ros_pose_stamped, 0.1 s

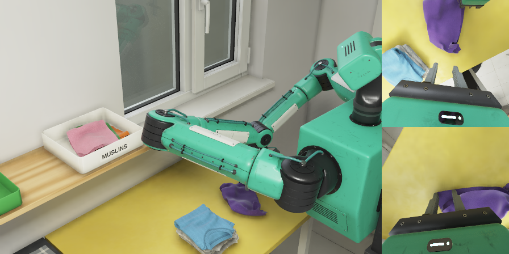R 518 -107 796, 0 0 -100, -86 51 0, 34. L 384 33 924, 0 1 -100, -64 -77 -1, 38. Base. Camera -458 1077 1907, 65 -58 -49, -67 -75 0
right_pose: {position: {x: 0.5178, y: -0.1071, z: 0.7956}, orientation: {x: -0.496, y: 0.869, z: -0.001, w: 0.002}}
right_gripper: {position: 0.0340}
left_pose: {position: {x: 0.3837, y: 0.0331, z: 0.9244}, orientation: {x: -0.940, y: 0.342, z: 0.002, w: 0.005}}
left_gripper: {position: 0.0381}
base: {forward: 0.0000, left: 0.0000, turn_left: 0.000}

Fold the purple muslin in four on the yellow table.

right_pose: {position: {x: 0.5185, y: -0.1063, z: 0.7927}, orientation: {x: -0.496, y: 0.869, z: -0.001, w: 0.002}}
left_pose: {position: {x: 0.3838, y: 0.0330, z: 0.9241}, orientation: {x: -0.940, y: 0.342, z: 0.002, w: 0.005}}
base: {forward: -0.0001, left: 0.0000, turn_left: 0.000}
